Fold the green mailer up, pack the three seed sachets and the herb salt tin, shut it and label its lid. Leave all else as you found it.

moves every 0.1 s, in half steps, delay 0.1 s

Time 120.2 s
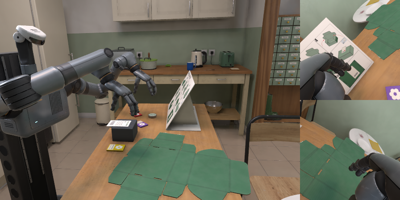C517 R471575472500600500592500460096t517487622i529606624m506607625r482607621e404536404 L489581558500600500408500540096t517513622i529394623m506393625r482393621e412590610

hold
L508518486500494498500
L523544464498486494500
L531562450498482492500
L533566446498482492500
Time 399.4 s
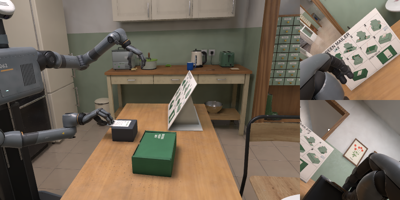C517 R447607511584552488552415492000t517537622i524552624m506553625r487551621e328599458 L478547596500600500401500511056t517490623i527417624m506417624r484417621e380543627

R499504498r500498499
R497492499t501509497
R496476500
R494462500
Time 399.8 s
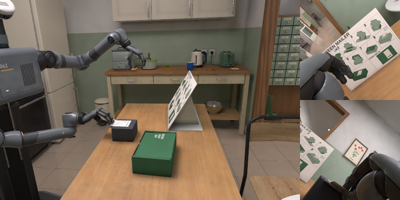C517 R447605511584553488552415492000t517538623i524552624m506552625r487551621e327599458 L478547596500600500401500511056t517490623i527417624m506417624r484417621e380543627

R489454500
R490440502500500500500
R492428501
R494424500e500500506
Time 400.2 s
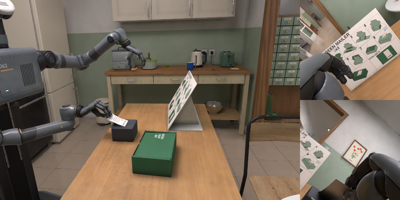C517 R445594511584553488552415492000t517539622i524551624m506552624r487549620e325600460 L478546596500600500401500511056t517490623i527417624m506417624r484417621e380543627

R494428500e509498501
R494456500
R496484500
hold
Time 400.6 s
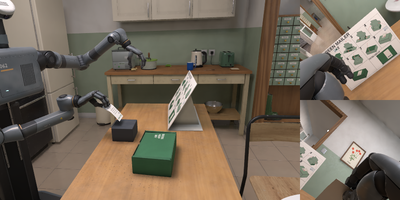C517 R444582511584553488552415493000t517539622i524551624m506552624r487549620e325600461 L478547596500600500401500511056t517490623i527417624m506417624r484417621e380543627

hold
B501500500
B509500500
B523500500
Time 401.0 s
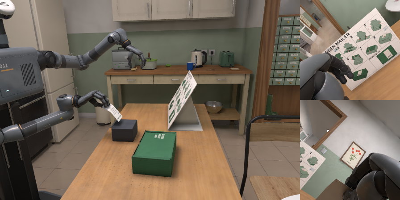C517 R444582511584553488552415493000t517539622i524551624m506552624r487549620e325600461 L478547596500600500401500511056t517490623i527417624m506417624r484417621e380543627

B538500500
B549500500
B554500500
R504502499 B553500500
